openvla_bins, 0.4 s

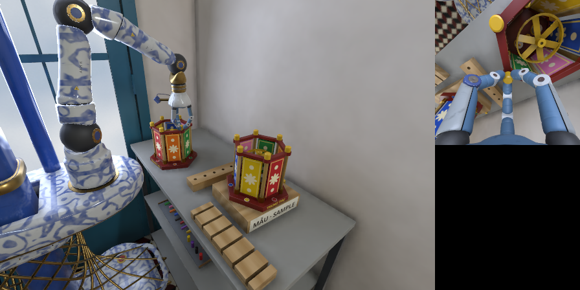R -157 -82 905, -2 89 46, 46 -40 79, 12, tips 0 -14 146, 13 7 146, -12 7 145. Base. Camera 542, 2 -89 -46

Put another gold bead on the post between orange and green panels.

128 130 130 128 128 128 25 128 121 131 138 133 133 119 133 133 128 128 128
